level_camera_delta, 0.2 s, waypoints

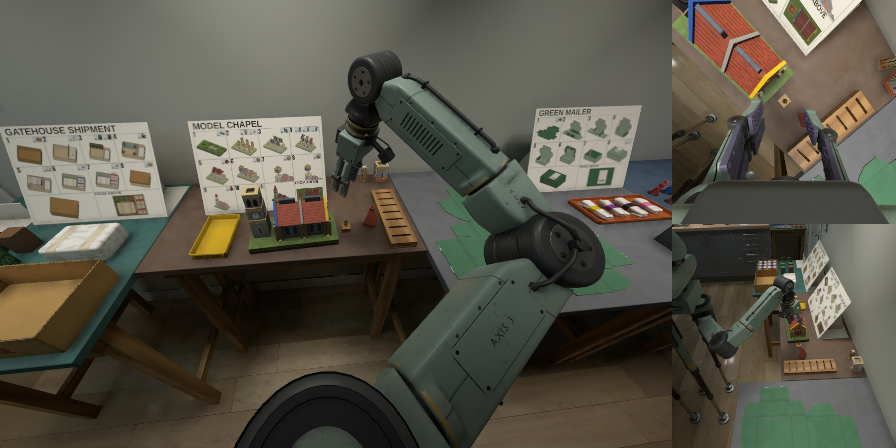R 28 311 499, -15 96 23, 58 -10 81, 52. Base. Head -5 43. Camera 1346, 0 68 73, 100 0 0

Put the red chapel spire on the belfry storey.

R542515521489487490500 B500500500 E500500
